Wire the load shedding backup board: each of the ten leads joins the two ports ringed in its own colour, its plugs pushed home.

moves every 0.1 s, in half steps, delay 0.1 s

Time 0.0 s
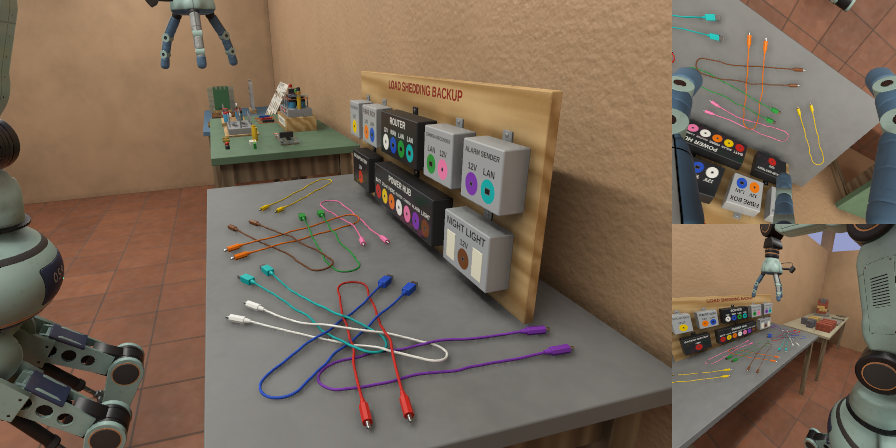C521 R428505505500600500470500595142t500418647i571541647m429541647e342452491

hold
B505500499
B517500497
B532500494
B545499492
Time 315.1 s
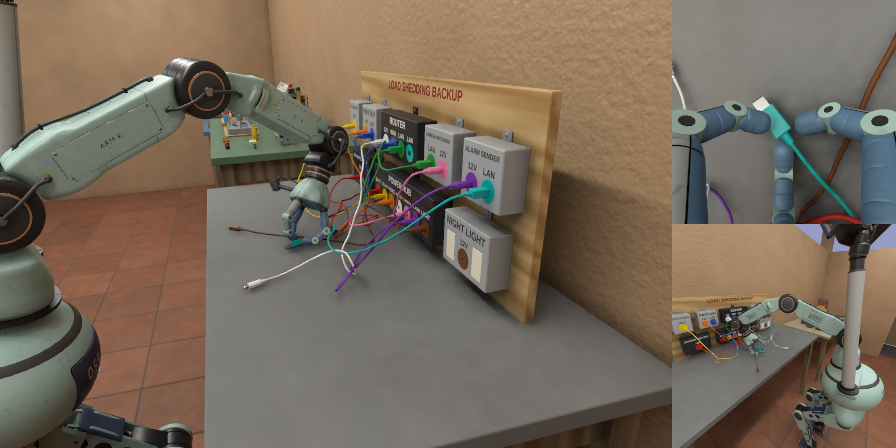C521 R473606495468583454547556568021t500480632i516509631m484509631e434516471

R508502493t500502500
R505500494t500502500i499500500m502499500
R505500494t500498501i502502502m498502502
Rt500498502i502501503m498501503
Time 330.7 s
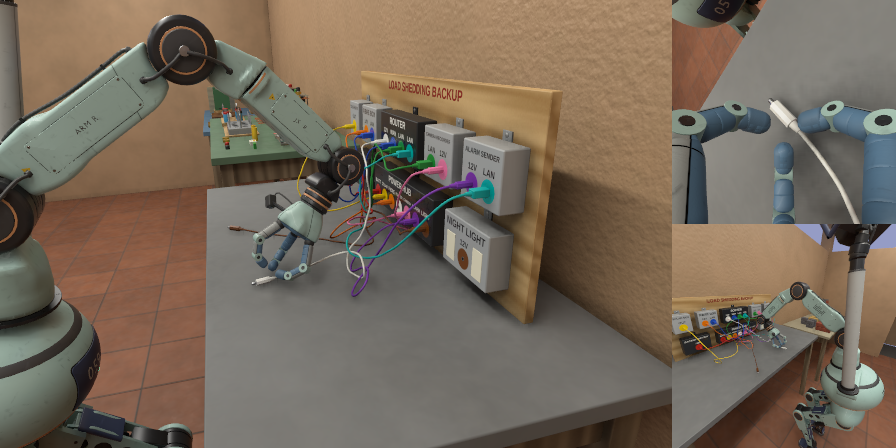C521 R463603452442574467565567536027t500479633i519511632m481511632e438500446

R497508498
hold
hold
R500502500t500505500i496498500m504498500
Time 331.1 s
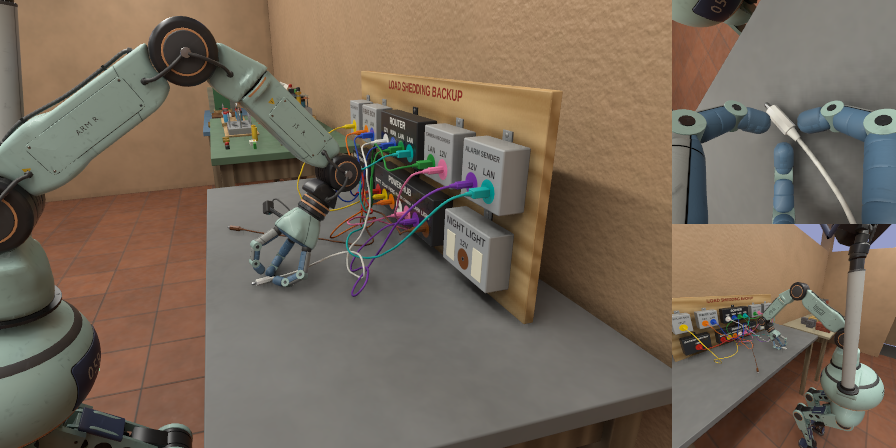C521 R462605451442574467565567536027t500479633i519510632m481511632e438500446

R500504500
R500506500i496498500m504498500
Rt500504500i496498500m504498500
R500504500i496499500m504499500
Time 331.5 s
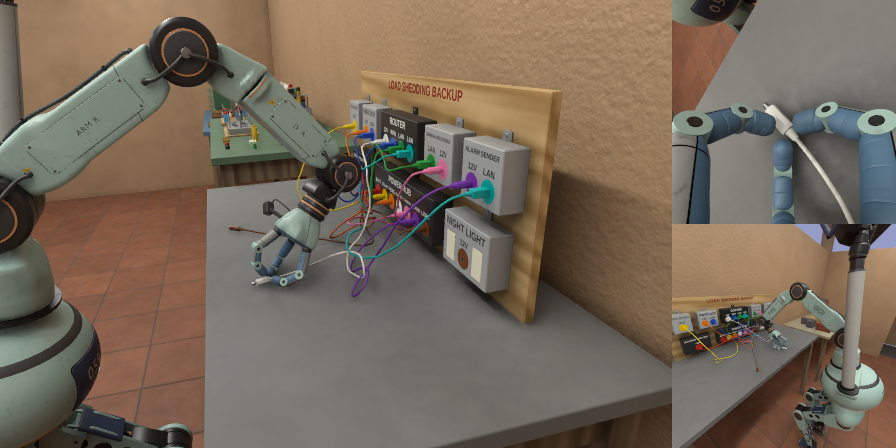C521 R462606451442575467565567537018t500484633i515507632m485508632e439500446

Rt500504500i495499500m504499500
Rt500504500i495499500m505499500
Rt500504500i496499500m504499500
Rt500504500i496499500m504499500
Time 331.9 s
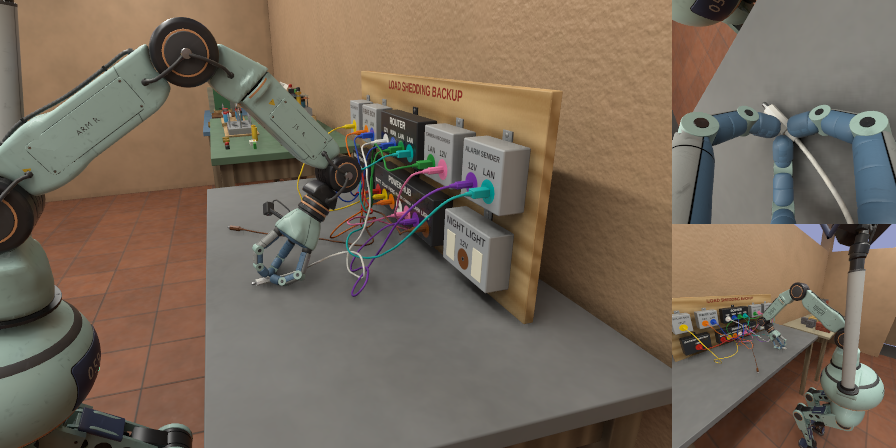C521 R462606451442575467565567537007t500489633i511505632m489505633e439500446

Rt500500499i499500499m501500499
Rt500502498i496499497m504498497
Ri495498496m505498496
R498494499
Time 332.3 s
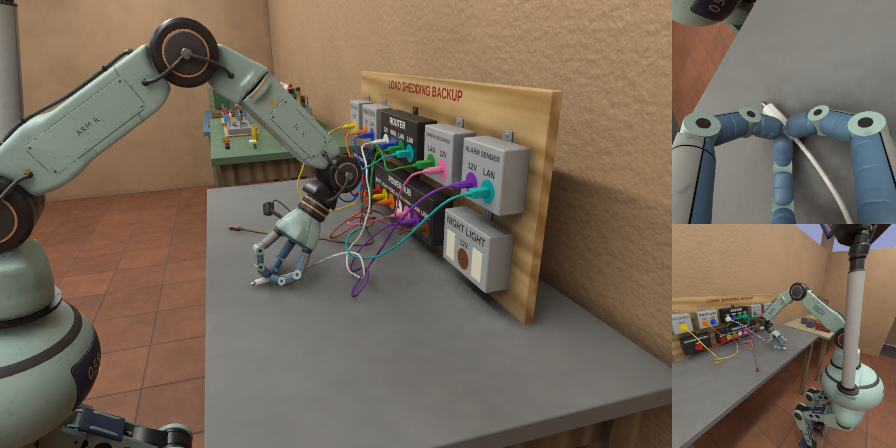C521 R462606451442574467565567537006t500490632i510505632m489505633e439500446

R498484499
R500472500
R500466500
R500476500t500501500
